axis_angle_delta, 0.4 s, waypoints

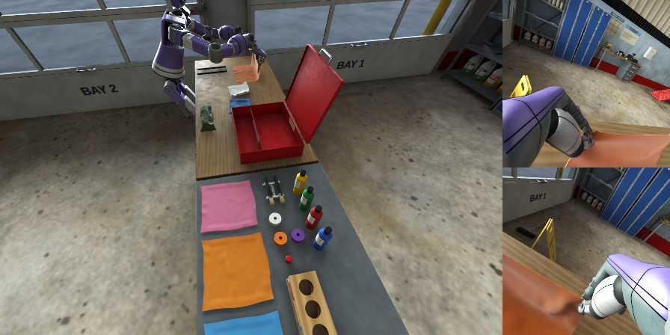R 626 -189 989, -5 10 -99, 100 -1 -5, 0, tips 14 41 125, 17 51 126, 6 45 63, -11 43 56. L 626 91 988, -2 -84 -54, -100 0 5, 0, tips 15 -41 123, 18 -54 124, 6 -45 63, -10 -43 55. Base. Camera 262 -1851 1734, 10 64 -76, 98 -18 -2

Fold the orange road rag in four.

right position: -4.2 0.0 0.0; rotation: -0.42 0.84 0.34 0.1; gripper: 0.0; thumb: 0.3 2.3 -0.9; index: 0.3 -2.2 -1.0; middle: 0.0 0.0 0.0; ring: 0.0 0.0 0.0
left position: -4.2 0.0 0.1; rotation: -0.63 0.11 -0.77 0.3; gripper: 0.0; thumb: 0.2 -1.5 -0.6; index: 0.2 1.5 -0.7; middle: 0.0 0.0 0.0; ring: 0.0 0.1 0.1
base: 0.0 0.0 0.0
